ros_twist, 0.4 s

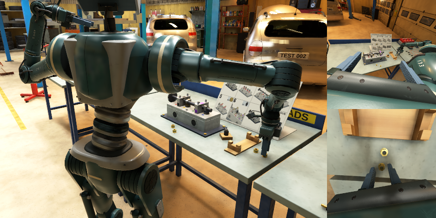R 337 -518 30, 0 1 -100, 99 -16 -1, 34. L 239 270 531, 55 -77 -31, -81 -58 0, 110. Base. Camera -661 -530 554, 84 41 -35, 43 -90 -1

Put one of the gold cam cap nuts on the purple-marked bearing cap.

right_twist: {linear: {x: 0.001, y: -0.001, z: -0.025}, angular: {x: 0.00, y: 0.00, z: 0.00}}
right_gripper: {position: 0.034}
left_twist: {linear: {x: 0.000, y: 0.000, z: 0.000}, angular: {x: 0.00, y: 0.00, z: 0.00}}
left_gripper: {position: 0.110}
cmd_vel: {linear: {x: 0.000, y: 0.000}, angular: {z: 0.000}}
